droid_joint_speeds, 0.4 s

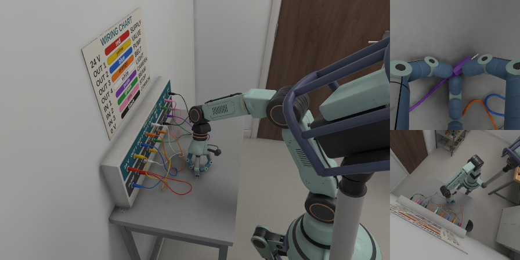R joints 8 14 96 24 69 -67, 451 29 3, -12 37 -92, 68 71 20, 12, tips 0 -12 132, 17 9 130, -9 6 132. Torso joints 89. Base. Camera 131 664 829, 35 -68 -64, -89 -45 -2

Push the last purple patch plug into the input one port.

[0.00, -0.10, -0.09, -0.03, 0.17, 0.08, 1.00, 0.000, 0.001, 0.001, 0.007, 0.004, 0.005, -0.002, -0.001, 0.002, 0.000, 0.000, 0.000, 0.000]
